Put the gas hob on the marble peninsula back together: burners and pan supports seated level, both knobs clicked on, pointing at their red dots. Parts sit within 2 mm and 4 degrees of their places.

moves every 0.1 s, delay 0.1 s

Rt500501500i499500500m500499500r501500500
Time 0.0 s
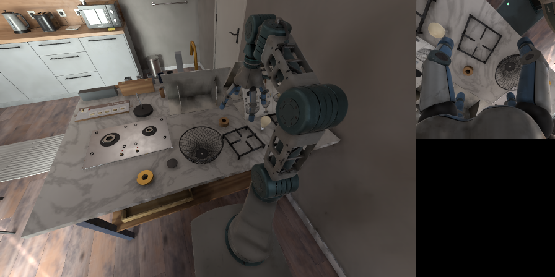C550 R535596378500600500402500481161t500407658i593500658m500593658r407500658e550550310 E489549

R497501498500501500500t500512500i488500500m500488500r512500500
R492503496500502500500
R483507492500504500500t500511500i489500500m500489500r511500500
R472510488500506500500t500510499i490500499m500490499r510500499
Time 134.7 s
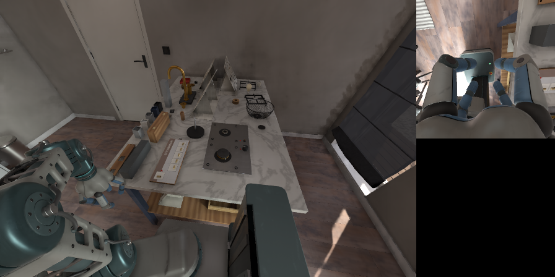C544 R398645317500600500585500553059t500461657i539500657m500539657r461500657e434552261 E417543

B510500500
B517500499
B524500499
B530500498
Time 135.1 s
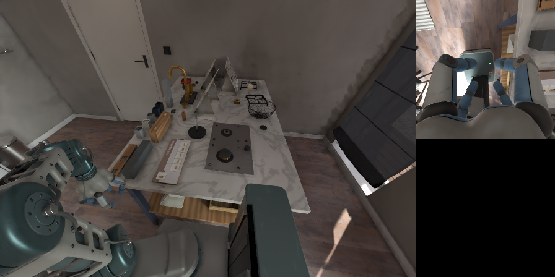C544 R397645317500600500585500553059t500461657i539500657m500539657r461500657e434552261 E417543

B537500498
B543500498
B548500498
B553500497
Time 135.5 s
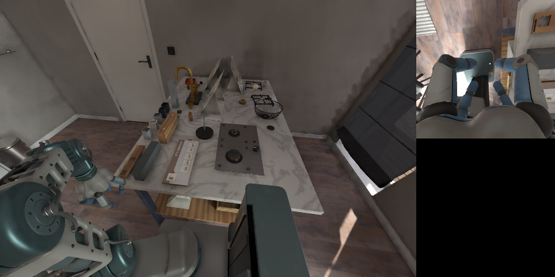C544 R398645317500600500585500553059t500461657i539500657m500539657r461500657e434552261 E417543

B557500497
B561500497
B564500497
B567500497
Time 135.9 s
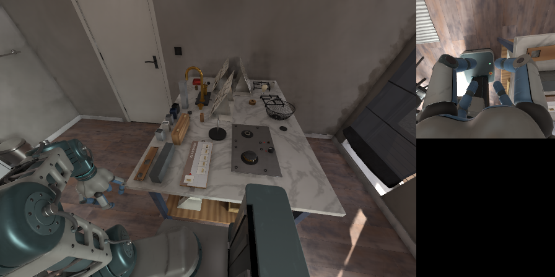C544 R398645317500600500585500553059t500461657i539500657m500539657r461500657e430552261 E417543

B569500496
B569499496
B569499497
B570500499
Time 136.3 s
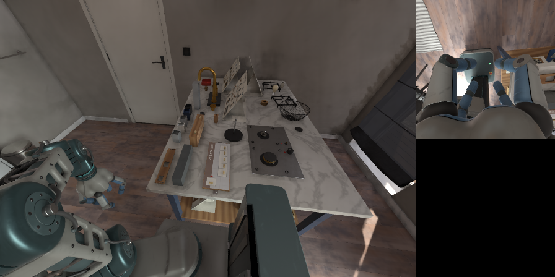C544 R398645317500600500585500553059t500461657i539500657m500539657r461500657e434552261 E417543

B569500499
B566500498
B564500497
B561500497
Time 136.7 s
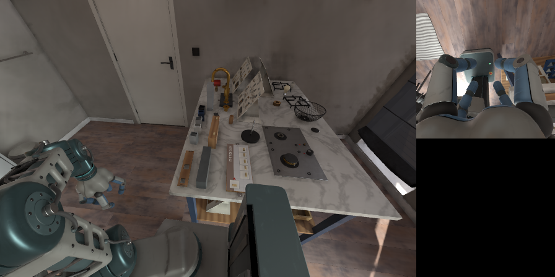C544 R398645317500600500585500553059t500461657i539500657m500539657r461500657e434552261 E417543

B557500497
B552500498
B548500498
B542500498
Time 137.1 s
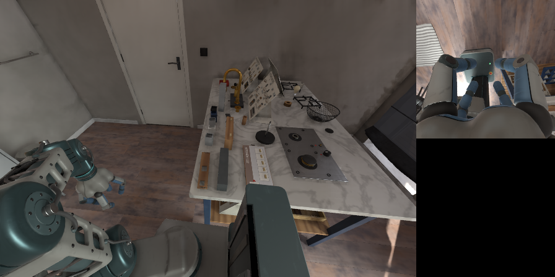C544 R398645317500600500585500553059t500461657i539500657m500539657r461500657e434552261 E417543

B536500498
B530500499
B524500499
B517500499
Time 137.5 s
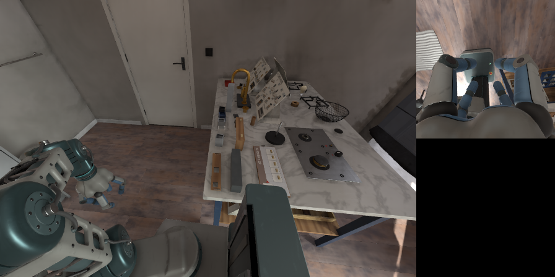C544 R398645317500600500585500553059t500461657i539500657m500539657r461500657e434552261 E417543

B510500499
hold
hold
hold
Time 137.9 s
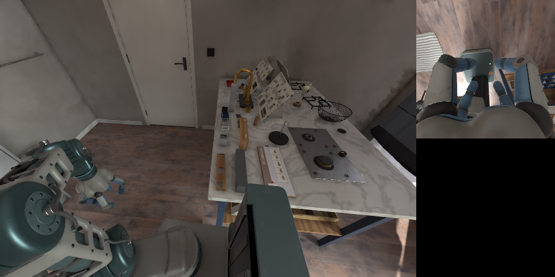C544 R398645317500600500585500553059t500461657i539500657m500539657r461500657e434552261 E417543

B501500498
B504500492
B506500485
B509500478
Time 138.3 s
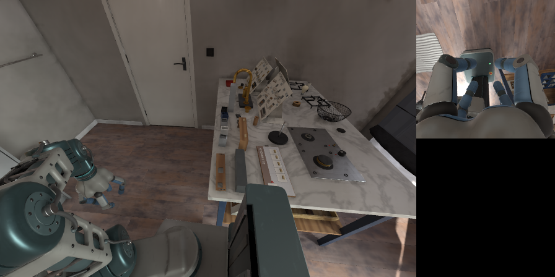C544 R397645317500600500585500553059t500461657i539500657m500539657r461500657e434552261 E417543

B512500471
B514500465
R500500501 B517499459
B520499453
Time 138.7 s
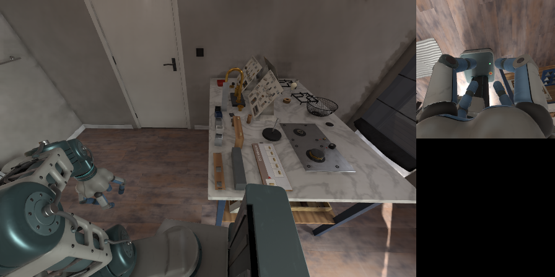C544 R398645317500600500585500553059t500461657i539500657m500539657r461500657e434552261 E417543

B522499448
B524499444
B526498438
B528498434
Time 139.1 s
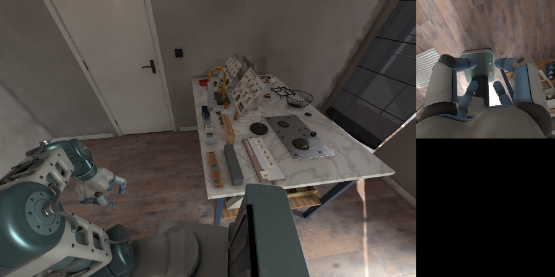C544 R398645317500600500585500553059t500461657i539500657m500539657r461500657e432552263 E417543

B530498431
R500500501 B531498428
B532498424
B533497422
